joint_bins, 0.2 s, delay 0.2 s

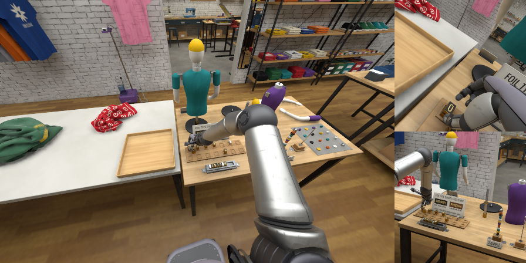R joints 113 17 16 86 -11 8 6, 603 -107 47, 2 34 -94, 100 -7 0, 18, tips 13 18 105, 13 61 106, 5 37 62, -8 34 55. Torso joints 787. Camera 129 -23 661, 67 -19 -72, -27 -96 0

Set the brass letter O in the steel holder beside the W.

127 128 128 127 128 128 128 53 128 128 128 128 128 128 128 128 128 128 128 128 128
